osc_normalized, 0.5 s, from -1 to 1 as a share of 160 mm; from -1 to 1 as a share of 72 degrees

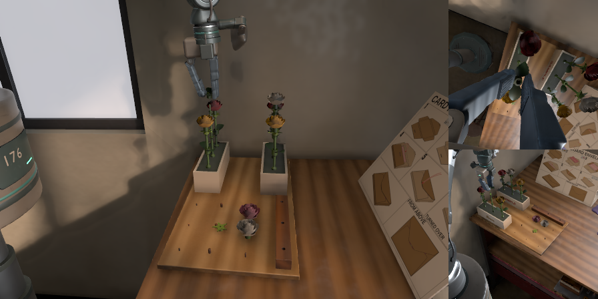R 620 183 1080, 5 2 -100, 100 -8 4, 16. Base. Camera 630 -675 1302, 2 91 -41, 100 -3 -4

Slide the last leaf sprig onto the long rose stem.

[-0.004, -0.002, -0.051, 0.000, 0.000, 0.000, 0.67, 0.000, 0.000, 0.000]
